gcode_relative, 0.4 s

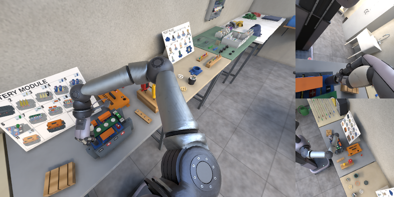R 407 -52 163, 0 0 -100, -64 77 0, 0, tips 12 34 105, 19 39 104, 5 39 103, -8 34 53. Base. Head -48 49. Camera 101 -60 644, 44 -49 -75, -75 -66 0

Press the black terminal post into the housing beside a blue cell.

G91 G1 X-0.2 Y-0.4 Z-7.6
M100 (thumb) -0.1 2.2 -2.2
M100 (index) -0.6 -1.3 -1.1
M100 (middle) -0.2 -1.2 -1.2
M100 (ring) 0.0 0.1 -1.3
